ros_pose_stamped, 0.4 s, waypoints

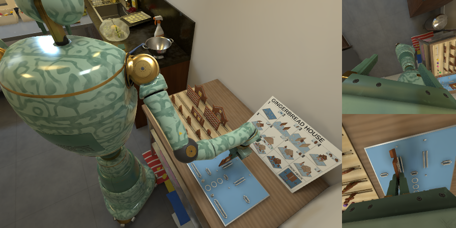R -56 -663 123, 1 1 -100, -86 -51 -1, 6. L 346 223 520, 0 0 -100, 0 -100 0, 110. Base. Camera -477 -337 942, 64 0 -77, 4 -100 3
right_pose: {position: {x: -0.0559, y: -0.6626, z: 0.1233}, orientation: {x: -0.869, y: 0.494, z: 0.000, w: 0.005}}
right_gripper: {position: 0.0056}
left_pose: {position: {x: 0.3459, y: 0.2231, z: 0.5198}, orientation: {x: 1.000, y: 0.001, z: 0.000, w: 0.001}}
left_gripper: {position: 0.1100}
base: {forward: 0.0000, left: 0.0000, turn_left: 0.000}

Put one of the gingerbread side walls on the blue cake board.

right_pose: {position: {x: -0.0590, y: -0.6651, z: 0.1055}, orientation: {x: -0.867, y: 0.498, z: 0.000, w: 0.003}}
right_gripper: {position: 0.0070}
left_pose: {position: {x: 0.3467, y: 0.2231, z: 0.5198}, orientation: {x: 1.000, y: 0.001, z: 0.000, w: 0.001}}
